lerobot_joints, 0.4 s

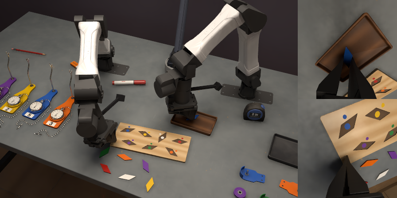R joints 19 40 75 58 76 26, 443 -108 20, 3 27 -96, 12 96 27, 0. L joints 45 13 113 54 91 -20, 264 122 24, 1 1 -100, 90 43 1, 16. Camera 1124 228 913, -69 -22 -69, -29 96 -1
{"right_j1.pos": 18.5, "right_j2.pos": 40.1, "right_j3.pos": 75.1, "right_j4.pos": 58.3, "right_j5.pos": 75.8, "right_j6.pos": 26.2, "right_grip.pos": 0, "left_j1.pos": 44.6, "left_j2.pos": 12.7, "left_j3.pos": 113.1, "left_j4.pos": 54.3, "left_j5.pos": 90.5, "left_j6.pos": -19.6, "left_grip.pos": 22}

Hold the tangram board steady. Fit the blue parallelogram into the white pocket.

{"right_j1.pos": 18.5, "right_j2.pos": 40.1, "right_j3.pos": 75.1, "right_j4.pos": 58.3, "right_j5.pos": 75.8, "right_j6.pos": 26.2, "right_grip.pos": 0, "left_j1.pos": 42.2, "left_j2.pos": 17.6, "left_j3.pos": 100.8, "left_j4.pos": 57.6, "left_j5.pos": 90.3, "left_j6.pos": -14.7, "left_grip.pos": 9}
